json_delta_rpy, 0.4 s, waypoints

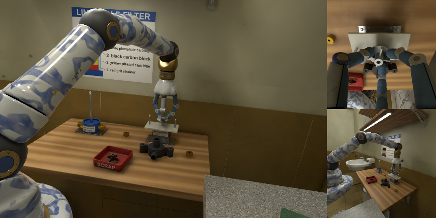R 524 -340 110, -1 0 -100, -67 -74 1, 27, tips 0 -23 147, 16 10 146, -19 13 147. Base. Camera -298 -274 414, 95 -7 -32, -5 -100 7

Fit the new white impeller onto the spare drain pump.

{"arm": {"position": {"x": 1.2, "y": 0.2, "z": -7.9}, "grip": 0.09, "thumb": {"thumb_x": 0.0, "thumb_y": 9.9, "thumb_z": -3.9}, "index": {"index_x": -8.2, "index_y": -6.1, "index_z": -4.9}, "middle": {"middle_x": 11.9, "middle_y": -8.2, "middle_z": -6.0}}, "base": {"forward": -0.1, "left": 0.0, "turn_left": 0.0}}
